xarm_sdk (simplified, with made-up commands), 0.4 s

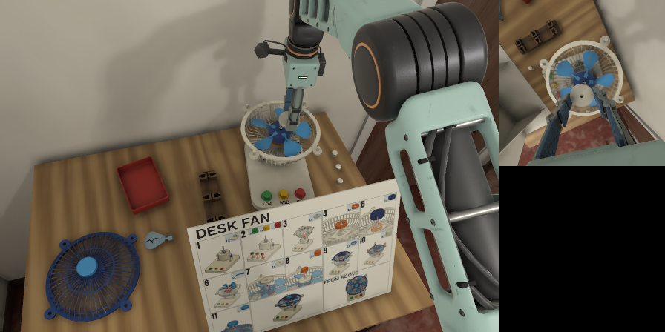R 671 -8 206, -1 -1 -100, 98 -17 -1, 49. Base. Camera 124 242 807, 56 -16 -81, -21 -98 4
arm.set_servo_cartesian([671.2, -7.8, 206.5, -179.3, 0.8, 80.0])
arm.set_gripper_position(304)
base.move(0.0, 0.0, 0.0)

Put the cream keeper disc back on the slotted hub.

arm.set_servo_cartesian([684.6, 5.9, 191.6, -179.8, 0.3, 83.0])
arm.set_gripper_position(248)
base.move(0.0, 0.1, 0.0)
